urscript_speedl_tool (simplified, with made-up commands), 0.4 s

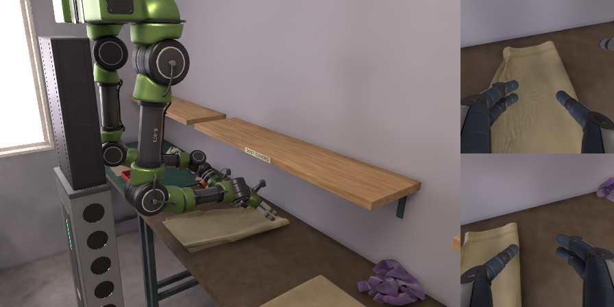R 155 684 1269, 69 67 27, 37 0 -93, 60, tips 0 -39 145, 12 38 147, -12 38 147. L 17 705 1405, 66 74 13, 19 0 -98, 60, tips 0 39 146, 12 -38 146, -12 -38 146. Base. Camera 1607, 0 33 94, 100 0 0

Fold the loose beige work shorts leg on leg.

right: speedl(in_tool([0.000, 0.001, 0.000, 0.00, 0.00, 0.00]), a=5)
right: rq_move(134)
right: set_thumb([0.000, 0.000, 0.000])
right: set_index([0.000, 0.000, 0.000])
right: set_middle([0.000, 0.000, 0.000])
left: speedl(in_tool([0.000, 0.000, 0.000, 0.00, 0.00, 0.00]), a=5)
left: rq_move(133)
left: set_thumb([0.000, 0.000, 0.000])
left: set_index([0.000, 0.000, 0.000])
left: set_middle([0.000, 0.000, 0.000])
set_base([-0.003, 0.005, -0.164])
